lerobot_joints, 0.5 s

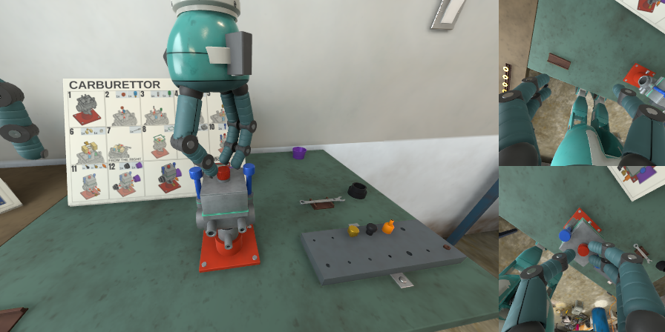R joints 90 34 -68 102 -92 94 -49, 401 -6 183, 0 0 -100, 70 -71 0, 19, tips 0 -18 145, 12 18 146, -12 18 146. L joints 85 79 -67 124 -81 87 -5, 369 239 221, 0 -1 -100, 35 -94 1, 95, tips 0 56 146, 12 -55 147, -12 -56 147. Torso joints 482. Base. Head -9 29. Camera 198 -14 284, 87 -13 -48, -15 -99 0
{"right_j1.pos": 90.2, "right_j2.pos": 34.4, "right_j3.pos": -68.0, "right_j4.pos": 101.8, "right_j5.pos": -92.2, "right_j6.pos": 93.6, "right_j7.pos": -49.5, "right_grip.pos": 15, "right_thumb_x.pos": 0.0, "right_thumb_y.pos": -18.2, "right_thumb_z.pos": 145.1, "right_index_x.pos": 11.5, "right_index_y.pos": 17.6, "right_index_z.pos": 146.4, "right_middle_x.pos": -11.5, "right_middle_y.pos": 17.6, "right_middle_z.pos": 146.3, "left_j1.pos": 84.9, "left_j2.pos": 79.0, "left_j3.pos": -66.6, "left_j4.pos": 124.5, "left_j5.pos": -81.1, "left_j6.pos": 87.3, "left_j7.pos": -4.6, "left_grip.pos": 75, "left_thumb_x.pos": 0.0, "left_thumb_y.pos": 56.3, "left_thumb_z.pos": 145.8, "left_index_x.pos": 11.5, "left_index_y.pos": -55.3, "left_index_z.pos": 146.6, "left_middle_x.pos": -11.5, "left_middle_y.pos": -55.5, "left_middle_z.pos": 146.7, "t1.pos": 481.7, "forward.pos": 0.0, "left.pos": 0.0, "turn_left.pos": 0.0, "pan.pos": -8.6, "tilt.pos": 28.6}

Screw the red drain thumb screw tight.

{"right_j1.pos": 90.7, "right_j2.pos": 34.9, "right_j3.pos": -68.9, "right_j4.pos": 102.2, "right_j5.pos": -91.7, "right_j6.pos": 93.1, "right_j7.pos": -116.3, "right_grip.pos": 15, "right_thumb_x.pos": 0.0, "right_thumb_y.pos": -17.6, "right_thumb_z.pos": 145.1, "right_index_x.pos": 11.5, "right_index_y.pos": 17.4, "right_index_z.pos": 146.3, "right_middle_x.pos": -11.5, "right_middle_y.pos": 16.9, "right_middle_z.pos": 146.2, "left_j1.pos": 84.9, "left_j2.pos": 78.9, "left_j3.pos": -66.6, "left_j4.pos": 124.5, "left_j5.pos": -81.1, "left_j6.pos": 87.3, "left_j7.pos": -4.6, "left_grip.pos": 75, "left_thumb_x.pos": 0.0, "left_thumb_y.pos": 56.4, "left_thumb_z.pos": 145.8, "left_index_x.pos": 11.5, "left_index_y.pos": -55.2, "left_index_z.pos": 146.8, "left_middle_x.pos": -11.5, "left_middle_y.pos": -55.9, "left_middle_z.pos": 146.6, "t1.pos": 481.7, "forward.pos": 0.0, "left.pos": 0.0, "turn_left.pos": 0.0, "pan.pos": -8.4, "tilt.pos": 28.6}
